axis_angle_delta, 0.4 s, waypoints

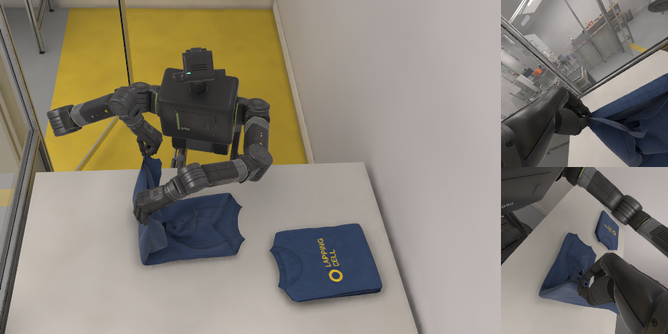R 386 -114 1096, 18 -19 -96, -7 98 -21, 0, tips 15 39 124, 16 54 125, 7 46 63, -10 43 55, -22 42 50. L 630 -60 1098, 8 -23 -97, -33 91 -24, 0, tips 14 -43 124, 22 -51 126, 2 -49 126, -13 -47 121, -27 -49 109. Base. Camera 1554 275 2465, -65 -2 -76, -12 99 8

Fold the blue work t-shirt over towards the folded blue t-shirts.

right position: -0.7 2.2 1.1; rotation: -0.13 0.22 0.97 2.8; thumb: 0.1 1.3 -0.5; index: 0.2 -1.4 -0.5; middle: 0.0 0.0 -0.1; ring: 0.0 0.0 0.0; little: 0.0 0.0 0.0
left position: -0.6 2.1 0.7; rotation: -0.15 -0.16 -0.98 1.8; thumb: 0.5 -3.3 -1.8; index: -0.3 2.1 -1.0; middle: 0.3 1.1 -0.6; ring: 0.0 0.0 0.0; little: 0.0 0.0 0.0
base: 0.0 0.0 0.0
